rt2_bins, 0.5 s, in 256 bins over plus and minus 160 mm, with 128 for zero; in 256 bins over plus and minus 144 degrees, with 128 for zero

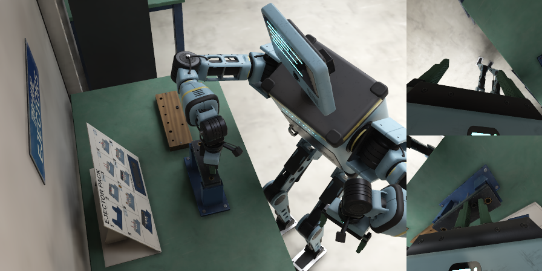R 471 -100 168, 0 0 -100, 75 66 0, 19. L 388 372 278, -1 0 -100, 17 -99 0, 110. Base. Camera 1078 646 1510, -38 -51 -77, -79 62 -1

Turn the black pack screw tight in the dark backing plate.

0 128 128 128 128 128 181 210 128 128 128 128 128 128 0 128 128 128
